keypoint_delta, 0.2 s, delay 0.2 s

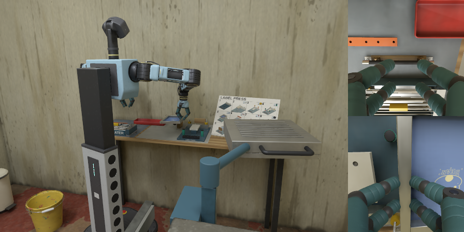R 56 452 1725, -5 100 2, -96 -5 27, 8, tips 18 -14 128, 19 11 129, -19 11 131, -19 -14 130. L -386 396 1950, 0 100 0, 96 0 -28, 29, tips 19 22 131, 19 -23 131, -19 -23 131, -19 22 131. Base. Camera 1426, 0 25 97, 100 2 0

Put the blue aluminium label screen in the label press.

R614478483486499505502499500t500533477i500454454m500452447r500548453 L500500500505500498496500501t500500500i500500500m500501500r500500500 B500500500
